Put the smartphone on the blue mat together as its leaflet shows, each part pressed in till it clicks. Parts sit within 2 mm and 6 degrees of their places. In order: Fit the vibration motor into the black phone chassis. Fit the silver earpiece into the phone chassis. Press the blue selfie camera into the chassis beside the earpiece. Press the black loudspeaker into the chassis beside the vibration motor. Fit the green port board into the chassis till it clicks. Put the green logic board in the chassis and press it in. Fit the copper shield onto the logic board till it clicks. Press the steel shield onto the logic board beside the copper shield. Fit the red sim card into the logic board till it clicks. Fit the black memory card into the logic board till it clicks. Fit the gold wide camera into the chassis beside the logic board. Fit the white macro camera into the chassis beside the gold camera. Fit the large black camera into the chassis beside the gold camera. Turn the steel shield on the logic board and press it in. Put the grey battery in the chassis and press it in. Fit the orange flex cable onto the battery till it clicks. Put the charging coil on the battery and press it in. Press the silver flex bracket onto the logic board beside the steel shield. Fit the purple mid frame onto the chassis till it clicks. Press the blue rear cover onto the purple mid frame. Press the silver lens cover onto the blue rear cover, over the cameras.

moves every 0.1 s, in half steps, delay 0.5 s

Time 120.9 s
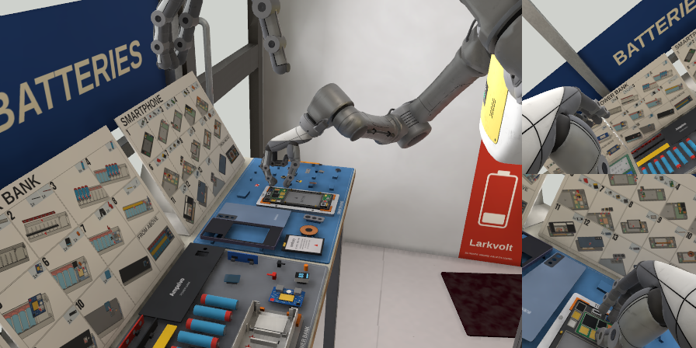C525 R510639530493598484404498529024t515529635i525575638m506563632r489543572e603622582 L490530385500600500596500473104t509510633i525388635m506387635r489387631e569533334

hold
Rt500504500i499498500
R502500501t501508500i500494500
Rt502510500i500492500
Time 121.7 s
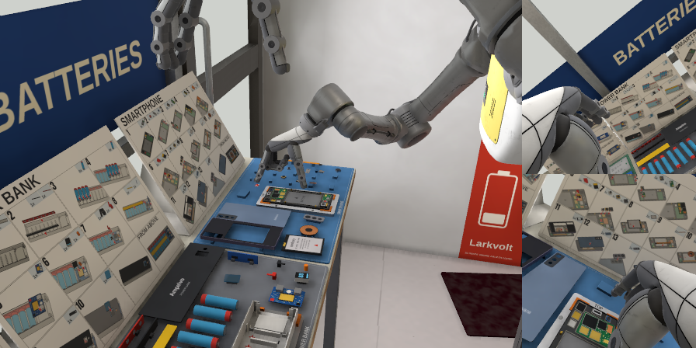C525 R510639529493598484404498529068t509493634i516606636m507547580r489543572e603622582 L490530385500600500596500473104t509510633i525388635m506387635r489387631e569533334

R503500502t503510490i500490490
R503500502t502510492i500490491
R502502501t502510496i501490495
R502502501t501508499i501490498
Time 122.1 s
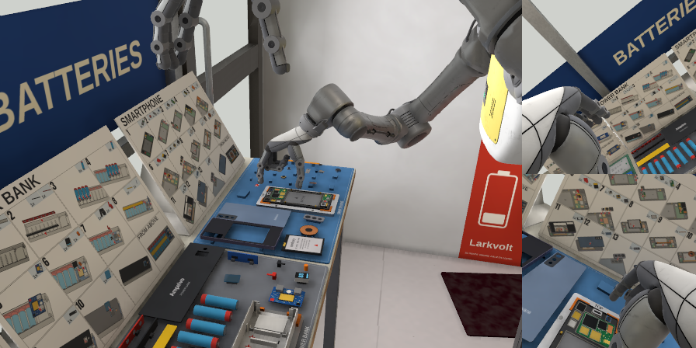C525 R509639529493598484404498529052t511504633i516598635m507547580r489543572e603622582 L490530385500600500596500473104t509510633i525388635m506387635r489387631e569533334

Ri500497500
R503502502i500497500
Rt500503500i500498500
R502502501t499494502i501496499m500500499r500500499
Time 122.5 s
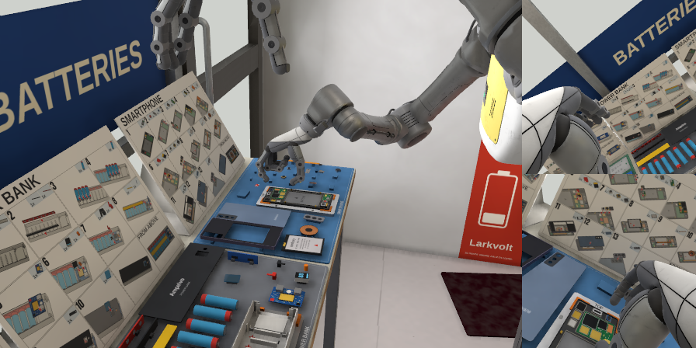C525 R510640530493598484404498529031t514518623i516584625m507547580r489543572e603622582 L490530385500600500596500473104t509510633i525388635m506387635r489387631e569533334

R502502501t500500499i500499500m500501500
R503504499t500502499
hold
R503502502r500500501
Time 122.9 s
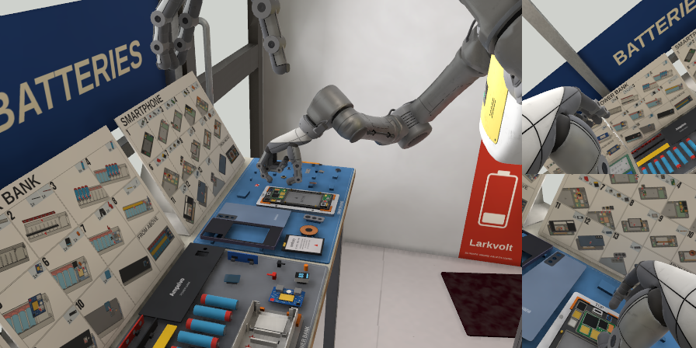C525 R509640530493598484404498529020t516525622i517576624m507547580r489543572e603623582 L490530385500600500596500473104t509510633i525388635m506387635r489387631e569533334

R503504502
R503504502
R502504501i500499500e495496504
R502504501
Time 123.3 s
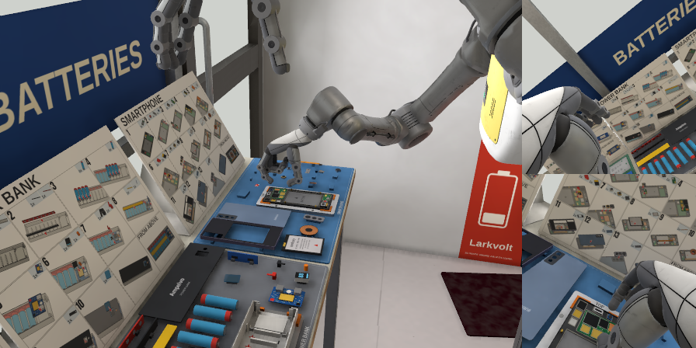C525 R509641529493598484404498529020t515525622i517574624m507547580r489543571e603623582 L490530385500600500596500473104t509510633i525388635m506387635r489387631e569533334

R502504501
R503504499
R503504499
R503506502
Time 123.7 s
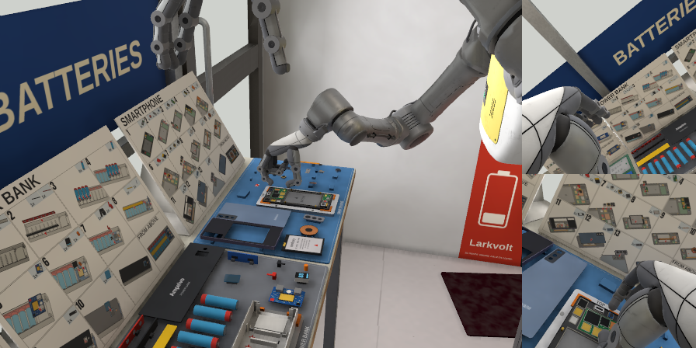C525 R510642530493598484404498529017t516527622i517574624m507547580r489543572e604623582 L490530385500600500596500473104t509510633i525388635m506387635r489387631e569533334

R503506502
R502504501
hold
hold
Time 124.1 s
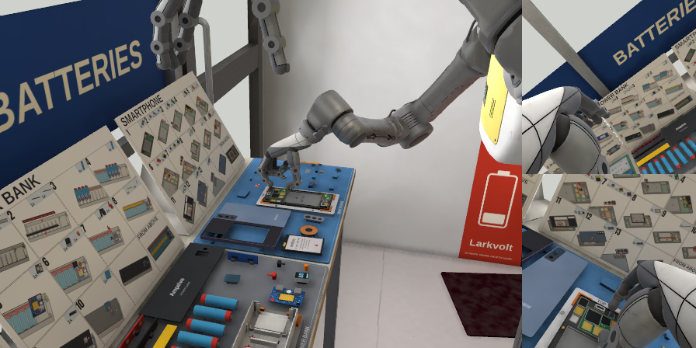C525 R509643529493598484404498529017t516528622i517574624m507547580r489543572e604623582 L490530385500600500596500473104t509510633i525388635m506387635r489387631e569533334

hold
R502502504499498497500
R502506504
R502508504499498497500
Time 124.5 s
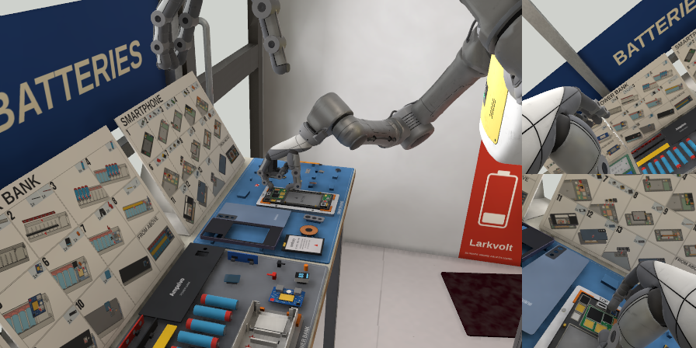C525 R510645529493598484404498529017t516528622i517574624m507547580r489543572e605623582 L490530385500600500596500473104t509510633i525388635m506387635r489387631e569533334

R502506501
R502504501
hold
hold
Rt500501500i500499500
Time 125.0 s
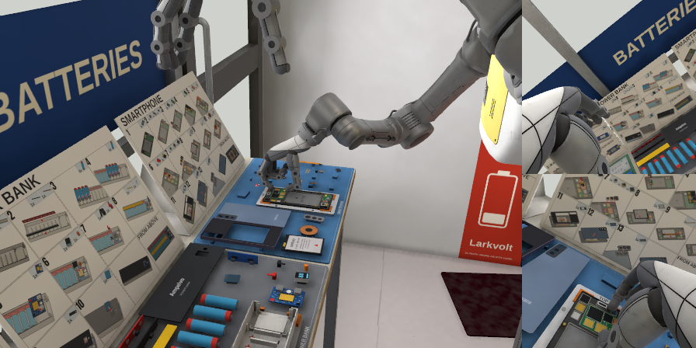C525 R509646530494598484404499528017t516528622i517574624m507547580r489543572e605623582 L490530385500600500596500473104t509510633i525388635m506387635r489387631e569533334

Rt501504500i501496500
hold
Rt500500501i500500501
Rt500503499i500497499m500500499r500500498
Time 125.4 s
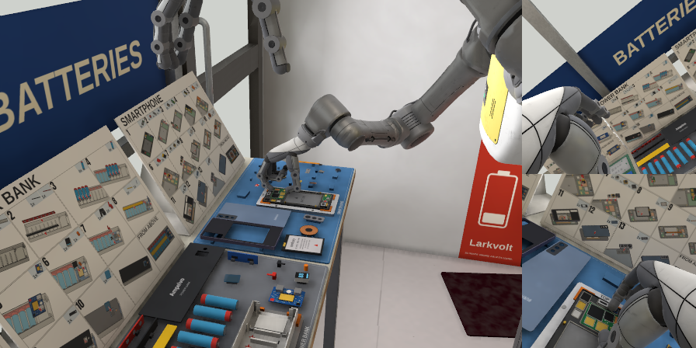C525 R509647530495599484404500528017t516528622i517573623m507547580r489543572e605623582 L490530385500600500596500473104t509510633i525388635m506387635r489387631e569533334

Rt500505499i500495499m500500496r500500497
R502502501r500500497
Rt500505499m500500497r500500497
Rm500500497r500500497
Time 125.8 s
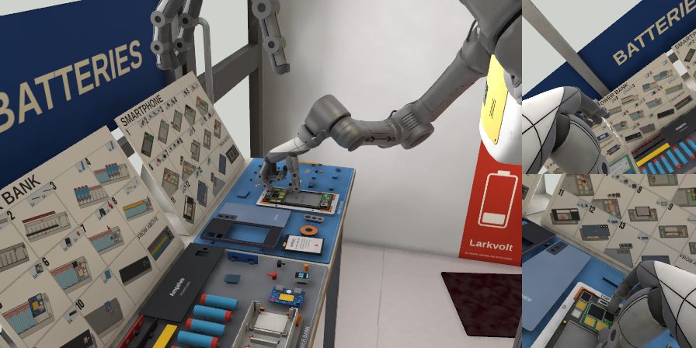C525 R509647530495599484404500528013t516530622i518571624m507547580r489543572e605623582 L490530385500600500596500473104t509510633i525388635m506387635r489387631e569533334

Rm500500497r500500497
Rm500500497r500500497
Rm500500497r500501497
hold
Rm500500497r500501498
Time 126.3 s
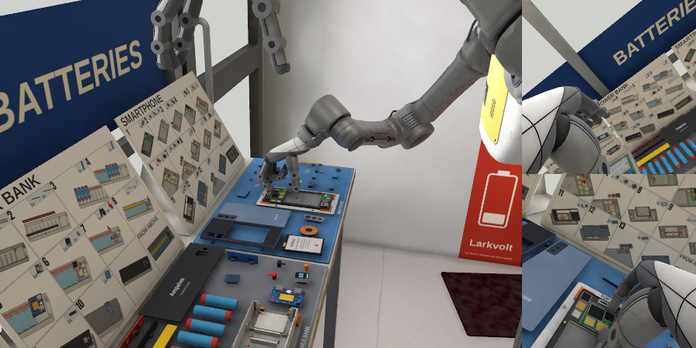C525 R509647530495599484404500528013t516530622i518570624m507547576r489544568e605623582 L490530385500600500596500473104t509510633i525388635m506387635r489387631e569533334

hold
Rm500501498r500501499
R504500500500504500500
R504500500500508500500
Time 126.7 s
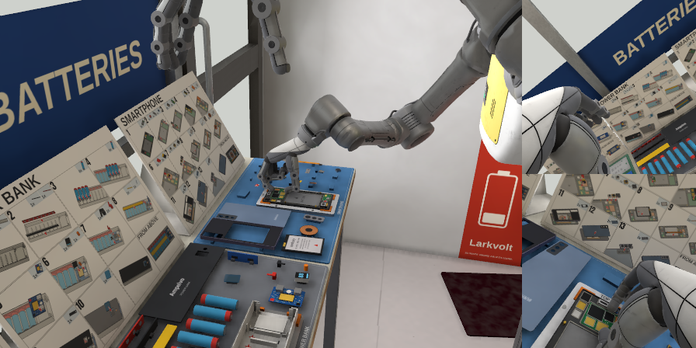C525 R509647530495599484404500527013t516530622i518570624m507547573r489544564e605623582 L490530385500600500596500473104t509510633i525388635m506387635r489387631e569533334

R504500500500510500500
R503500502500510500500
R503500502500508500500
R504500500500506500500t500504499i501494498
Rt500498501i500499500m500499510r500498509
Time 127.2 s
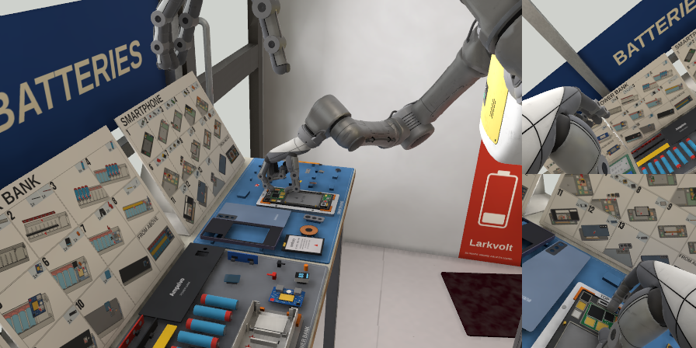C525 R510647530495599484404499529013t516530622i518570624m507548569r489545562e605623582 L490530385500600500596500473104t509510633i525388635m506387635r489387631e569533334

hold
Rm500499508
Ri500498499
R502498501i500497499m500500502
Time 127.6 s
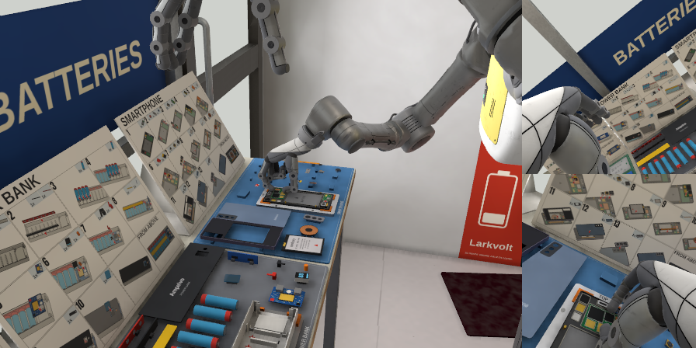C525 R509647530493599484406499535008t517535621i518570624m507548569r489545562e605625580 L490530385500600500596500473104t509510633i525388635m506387635r489387631e569533334

hold
Ri500496499
Ri500498500
hold
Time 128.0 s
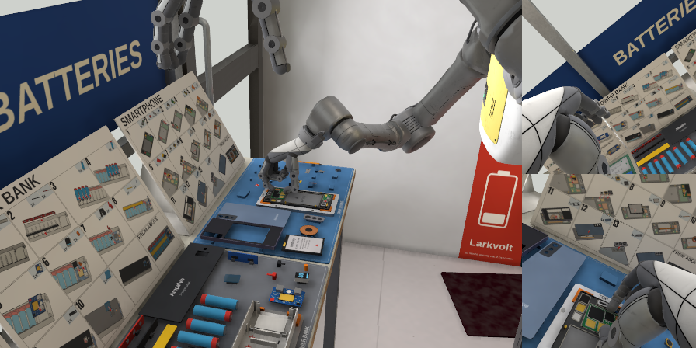C525 R510647529493599484406499535010t517533622i518571624m507547579r489543571e605625580 L490530385500600500596500473104t509510633i525388635m506387635r489387631e569533334

hold
R502496501
Rt500498500i500501499
R504496500501500506500t499495500i499505499
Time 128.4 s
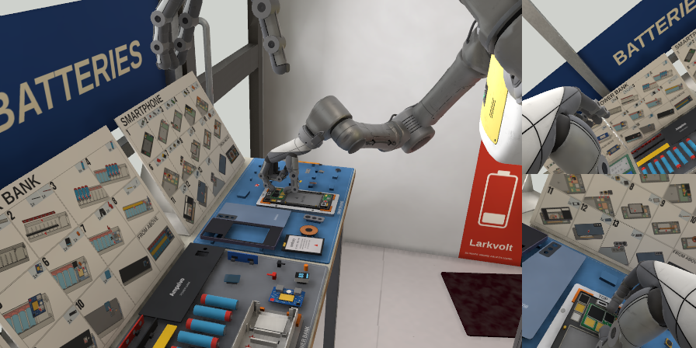C525 R509647530493599484407499536009t517533622i518569624m507547580r489543571e604625579 L490530385500600500596500473104t509510633i525388635m506387635r489387631e569533334

R507496500i499505500
hold
R504500500501500503500
R502504501i500501500
R502504501
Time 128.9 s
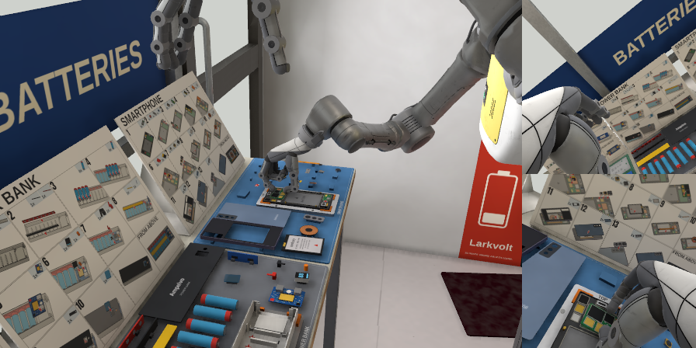C525 R509646530493599484407499536009t517532622i518568624m507547580r489543571e604625579 L490530385500600500596500473104t509510633i525388635m506387635r489387631e569533334

R502502501
hold
Rt500502500i500498500
Rt500501500i500499500
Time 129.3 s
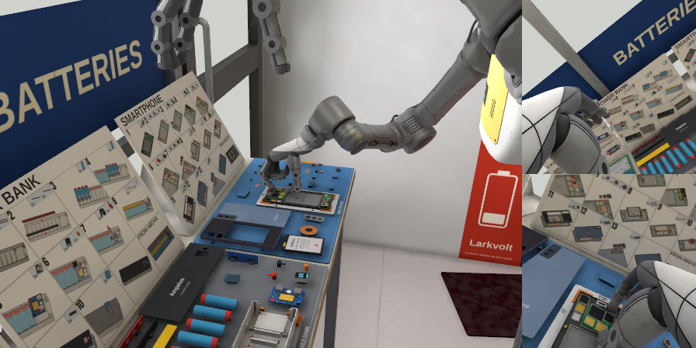C525 R510646529491598485407496536016t516528622i517573624m507547580r489543571e606625579 L490530385500600500596500473104t509510633i525388635m506387635r489387631e569533334

Rt500504499i500497499m500500497r500500498
R502500501i500497499r500500497
Rt500503499m500500496r500500497
Rt500503500i500498500m500500497r500500497
Rm500500497r500500497
Rm500500497r500501497
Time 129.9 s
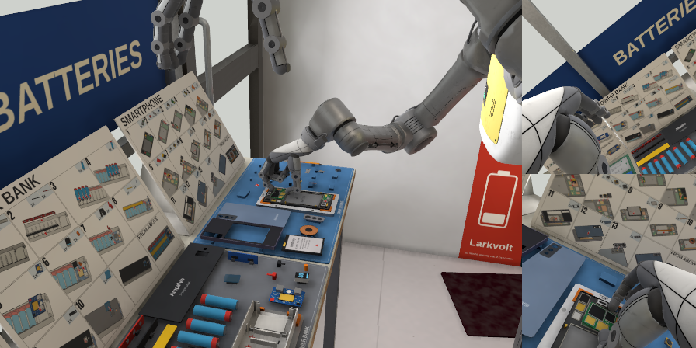C525 R510647529490598485407496536015t516529622i518573623m507547580r489543571e606626579 L490530385500600500596500473104t509510633i525388635m506387635r489387631e569533334

Ri500497499
Rt500503499m500500498
hold
hold
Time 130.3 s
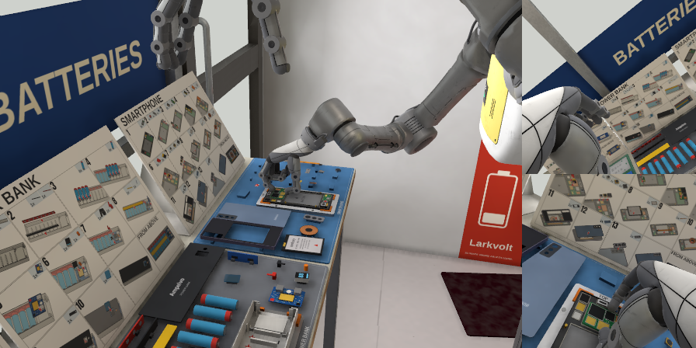C525 R510647529490598485407496536013t516530622i518572623m507547576r489544568e606626579 L490530385500600500596500473104t509510633i525388635m506387635r489387631e569533334

R502500501500496500500
R501500503500490500500
hold
hold
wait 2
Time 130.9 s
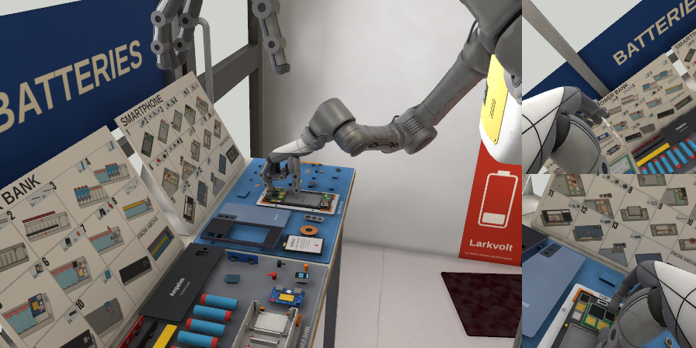C525 R510647529490598485407496535013t516530622i518572623m507547573r489545565e606625580 L490530385500600500596500473104t509510633i525388635m506387635r489387631e569533334

hold
R502500501
hold
R502502501500502500500
Rt500503500
Rt500501500i500499500
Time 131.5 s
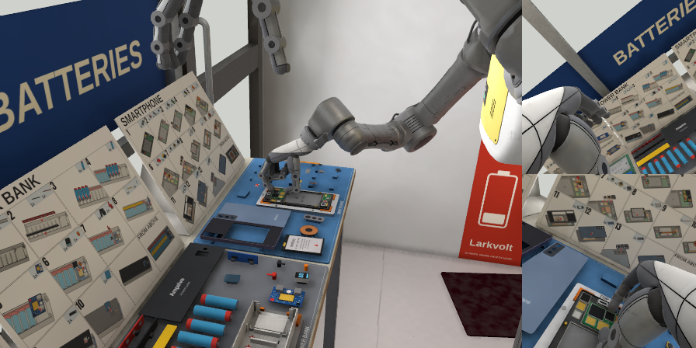C525 R510647529491598485405496531013t516530622i518571623m507547573r489545565e606625581 L490530385500600500596500473104t509510633i525388635m506387635r489387631e569533334

Rt500499500i500501500
hold
Rt500498500i500502500
R502500501
hold
R502498501
R502496501t500498501
R502492501
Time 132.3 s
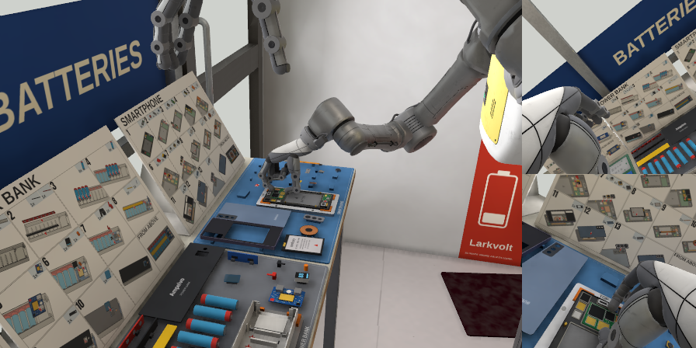C525 R510647530491598485405496532014t516529621i518572623m507547573r489545565e606625580 L490530385500600500596500473104t509510633i525388635m506387635r489387631e569533334

R502488501t500501501i500499501m500500508r500499507
R503488499t500501500i500499500r500499506
R503492499t500504499i500497499m500500504r500500503
Rt500501500i500499500m500500502r500500501
Rt500503499i500497499m500500499r500500499
Rt500500501i500500501m500500501r500500501
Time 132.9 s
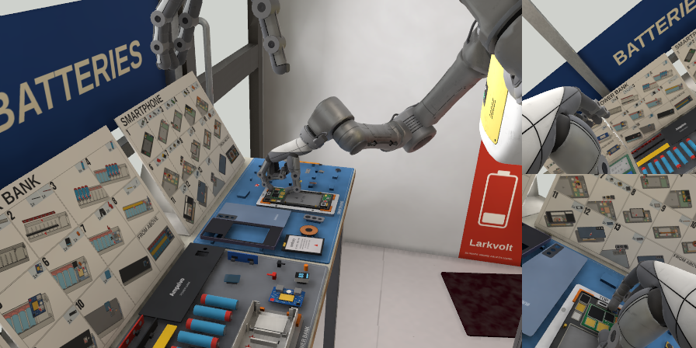C525 R509646529491598485405496532016t516528622i518573623m507547573r489544565e606625580 L490530385500600500596500473104t509510633i525388635m506387635r489387631e569533334

Rt500502500i500498500
Ri500500501
R501498498t501504500i501496500
R500500496t501505500i501495500
Rt501505500
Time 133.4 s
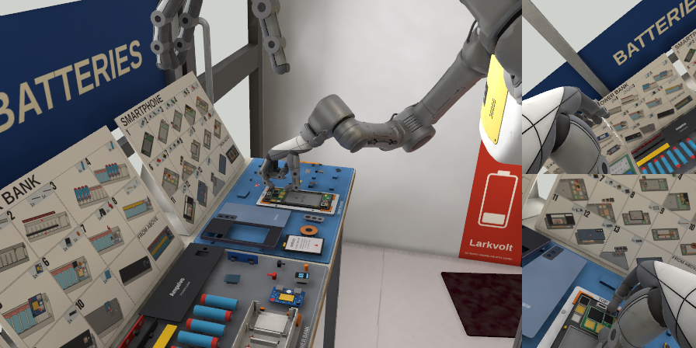C525 R509645529491598485405496532012t516531622i518570623m507547579r489544570e605625580 L490530385500600500596500473104t509510633i525388635m506387635r489387631e569533334

R501502498498500499500t501505500i500495500
R501502498t501505500i500495500
Rt500501500i500499500
R502502501t500504499i500497499m500500499r500500499
Rt500501500i500499500m500500501r500500501
R503504502t500502499i500498499m499500500r500499500
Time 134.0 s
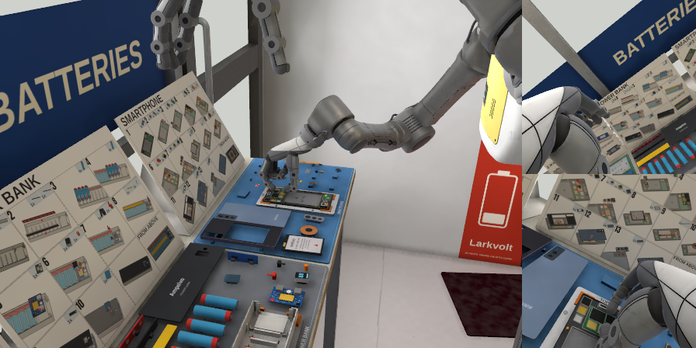C525 R509645529491598485405496532005t517536622i519566624m507547580r489544571e605625580 L490530385500600500596500473104t509510633i525388635m506387635r489387631e569533334

R503508502t500502499i500497499m500500498r500500498
R502510501t500503499m500500496r500500497
R503510499t500502500r500500497
R504512500i500499500m500500497r500500497
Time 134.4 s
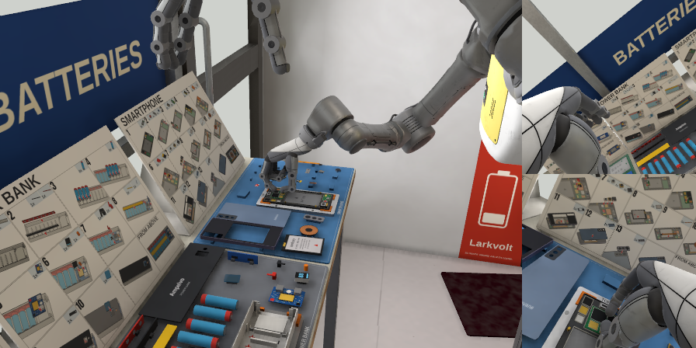C525 R509646528491598484405497532000t518539622i519563624m507547580r489544571e605625579 L490530385500600500596500473104t509510633i525388635m506387635r489387631e569533334

R504514500m500500497
R502518501r500501498
R502522501m500501498r500501498
hold
